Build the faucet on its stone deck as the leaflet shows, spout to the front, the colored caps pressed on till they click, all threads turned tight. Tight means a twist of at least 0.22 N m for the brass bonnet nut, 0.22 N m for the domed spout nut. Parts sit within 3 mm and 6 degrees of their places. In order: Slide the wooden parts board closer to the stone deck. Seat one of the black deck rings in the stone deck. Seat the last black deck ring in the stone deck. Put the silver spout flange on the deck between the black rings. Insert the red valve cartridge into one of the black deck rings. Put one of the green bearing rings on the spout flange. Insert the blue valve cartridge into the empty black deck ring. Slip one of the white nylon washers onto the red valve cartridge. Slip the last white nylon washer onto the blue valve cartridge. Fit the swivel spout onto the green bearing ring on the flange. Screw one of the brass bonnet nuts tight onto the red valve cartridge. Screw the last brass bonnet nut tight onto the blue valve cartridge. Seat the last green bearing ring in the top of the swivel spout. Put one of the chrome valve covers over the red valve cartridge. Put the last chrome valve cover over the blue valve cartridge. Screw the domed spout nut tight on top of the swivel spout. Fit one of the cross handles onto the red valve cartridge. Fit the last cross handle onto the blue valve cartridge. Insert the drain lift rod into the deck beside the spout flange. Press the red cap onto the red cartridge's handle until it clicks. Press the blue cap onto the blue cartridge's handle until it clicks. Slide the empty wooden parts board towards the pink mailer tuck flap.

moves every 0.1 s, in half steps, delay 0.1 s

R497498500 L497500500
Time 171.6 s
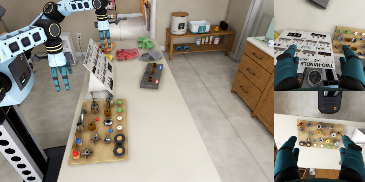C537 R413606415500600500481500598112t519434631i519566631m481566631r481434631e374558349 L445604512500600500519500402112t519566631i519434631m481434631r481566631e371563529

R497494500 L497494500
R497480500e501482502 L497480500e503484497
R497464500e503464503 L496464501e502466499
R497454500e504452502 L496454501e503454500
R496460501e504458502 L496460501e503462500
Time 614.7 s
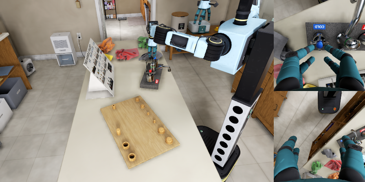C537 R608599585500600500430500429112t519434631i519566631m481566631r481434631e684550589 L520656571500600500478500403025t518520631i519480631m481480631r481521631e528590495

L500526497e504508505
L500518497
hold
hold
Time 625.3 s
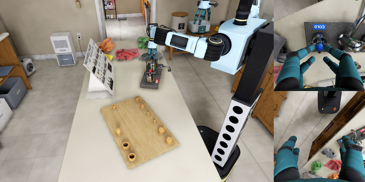C537 R608599585500600500430500429112t519434631i519566631m481566631r481434631e684551589 L520660571500600500478500403019t518517631i519482631m481482631r481518631e528592496

Lt501500500i500506500m500505500r500495500
Lt500501500i500501500m500505500
Li500500499m500505500r500495500
Lm500505500r500495500
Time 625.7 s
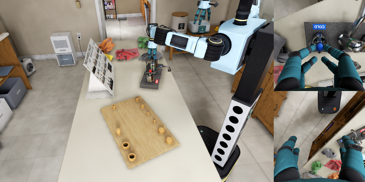C537 R608599585500600500430500429112t519434631i519566631m481566631r481434631e684551589 L520660571500600500478500403015t519516631i519485632m481487631r481513631e528592496

Lm500505500r500495500
Lm500505500r500495500
Lt500499499i500502499m500501499r500499499
Lt500491497i500514495m500512494r500489494
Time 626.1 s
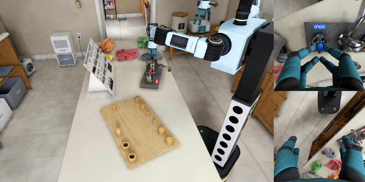C537 R608599585500600500430500429112t519434631i519566631m481566631r481434631e684551589 L520660571500600500478500403017t518517631i519484631m481493631r481507631e528592496

Lt500484493i500525488m500522486r500478487
Lt500480491i500531483m500528481r500472482
Lt500481491
L500496497
L500494497
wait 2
L500496497
L500498497t500486494i500523489m500521488r500480488
Lt500495498i500508497m500507496r500493496
Lt500501500i500499500m500499500r500501500
Lt500503500i500497500m500497500r500503500
Lt500505500i500495500m500495500r500505500
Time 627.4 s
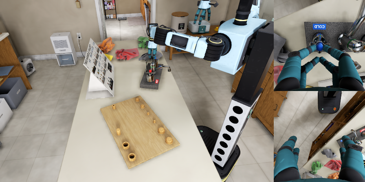C537 R608599585500600500430500429112t519434631i519566631m481566631r481434631e684551589 L519660571500600500478500403014t518515630i519485631m481494630r481506630e528592496

Lt500508500i500493499m500488500r500512500
Lt500505501i500495500m500488501r500512501
Lt500501501i500498500
L503496497m500495501r500505501
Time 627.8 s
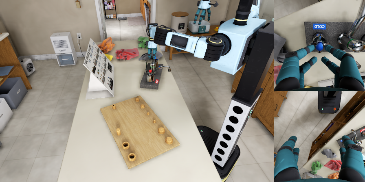C537 R608599585500600500430500429112t519434631i519566631m481566631r481434631e684551589 L519660571500600500478500403027t518522630i519479631m481485630r481516630e528592496

L503480497m500497500
L502458499r500502500
L500440497
L500432497
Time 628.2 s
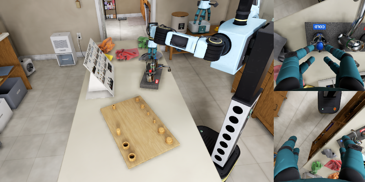C537 R608599585500600500430500429112t519434631i519566631m481566631r481434631e684551589 L520659571500600500478500403026t518521631i519479631m481480631r481520631e528591496

L502446496
hold
hold
hold
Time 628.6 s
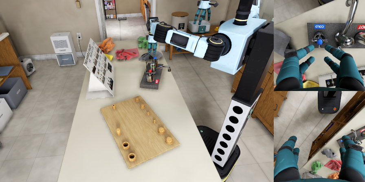C537 R608599584500600500430500429112t519434631i519566631m481566631r481434631e684551589 L520649571500600500478500403026t518521631i519479631m481479631r481521631e528587495

hold
L500500472500490500500t500502500i500498500m500498500r500502500e488490479
L496502443500480500500
L493504404500466500500
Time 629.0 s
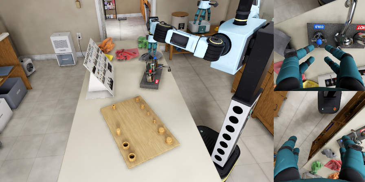C537 R608599585500600500430500429112t519434631i519566631m481566631r481434631e684551589 L520649570500600500480500402027t518522631i519478631m481478631r481522631e528587494

L489504378502458499500
L488506361499452498500
L488504356499450498500e463488366
L490506354499448498500e474492363
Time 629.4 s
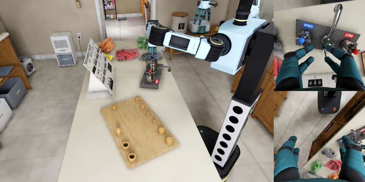C537 R608599584500600500430500429112t519434631i519566631m481566631r481434631e684551589 L518650552499600501502501400030t518523631i519477631m481477631r481523631e521584478

L492506353499448498500e484498359
L492506353499448498500e494508362
L492506353499448498500e505514360
L490506354499448498500e516518361
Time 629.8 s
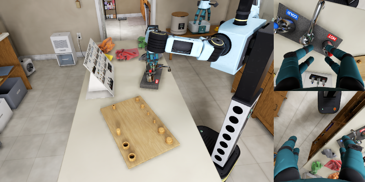C537 R608599584500600500430500429112t519434631i519566631m481566631r481434631e684551589 L516651529499600501529501404030t518523631i519477631m481477631r481523631e517583456

L490506354499448498500
L490506354499448498500
L491506356499448498500
L490506354497448500500
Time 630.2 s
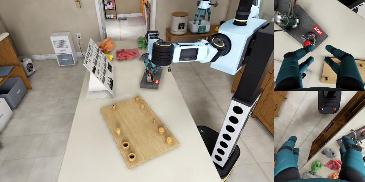C537 R608599584500600500430500429112t519434631i519566631m481566631r481434631e684551589 L514652509500600501552501414030t518523631i519477631m481477631r481523631e521587433

L490506354497448500500
L490506354497448500500
L491506356497448500500
L493506355497448500500
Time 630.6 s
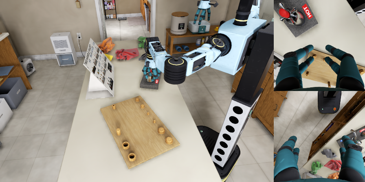C537 R608599584500600500430500429112t519434631i519566631m481566631r481434631e684551589 L512653484500600501576501435030t518523631i519477631m481477631r481523631e532597412

L496506355497448500500
L500506354497448500500e621556430
L506506354497448500500
L513508356497448500500e624528451
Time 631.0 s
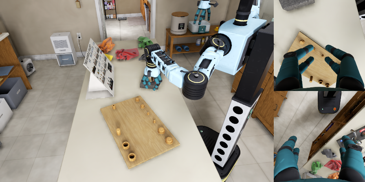C537 R608599584500600500430500429112t519434631i519566631m481566631r481434631e684551589 L512654462500600501591501458030t518523631i519477631m481477631r481523631e550607398

L518508357497448500500e621500458
L523506356497448500500e625482463
L527506355497448500500e622464471
L533506355497448500500
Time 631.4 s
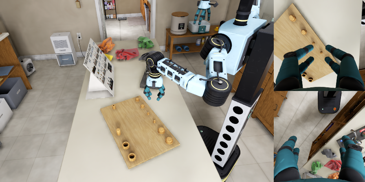C537 R608599584500600500430500429112t519434631i519566631m481566631r481434631e684551589 L514655440500600501599500485030t518523631i519477631m481477631r481523631e570610391

L535512358497448500500
L532528374497454500500e591466497
Re498500501 L528548393497460500500e561402498
L523566415497470500500e524376501
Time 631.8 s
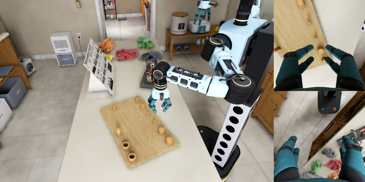C537 R608599584500600500430500429112t519434631i519566631m481566631r481434631e684551589 L519658418500600501599500512030t518523631i519477631m481477631r481523631e588605389

L515580440497478500500e496396501
L509578464e486436502
L506560482e478466502
L504538492e483480501
